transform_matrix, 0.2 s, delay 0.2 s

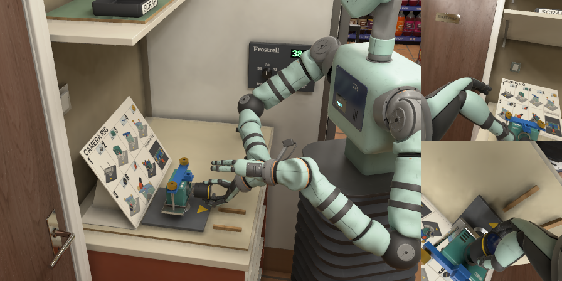R 468 -89 101, 93 -37 1, 1 0 -100, 42, tips 12 13 104, 19 67 105, 3 67 105. L 434 88 295, 26 -86 -45, -95 -16 -25, 81, tips 13 10 103, 18 -89 104, 3 -89 105. Base. Camera 695 1130 952, -17 -86 -48, -98 20 -1
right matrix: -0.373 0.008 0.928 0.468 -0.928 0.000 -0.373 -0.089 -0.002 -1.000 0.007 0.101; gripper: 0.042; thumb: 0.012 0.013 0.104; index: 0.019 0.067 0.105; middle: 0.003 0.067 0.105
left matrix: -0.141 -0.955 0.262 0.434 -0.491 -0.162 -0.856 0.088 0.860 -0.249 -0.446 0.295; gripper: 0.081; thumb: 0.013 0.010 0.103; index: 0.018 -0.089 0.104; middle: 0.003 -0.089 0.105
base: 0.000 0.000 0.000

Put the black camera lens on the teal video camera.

right matrix: -0.373 0.008 0.928 0.473 -0.928 0.000 -0.373 -0.092 -0.003 -1.000 0.008 0.103; gripper: 0.027; thumb: 0.015 0.049 0.092; index: 0.017 0.044 0.100; middle: 0.004 0.052 0.101
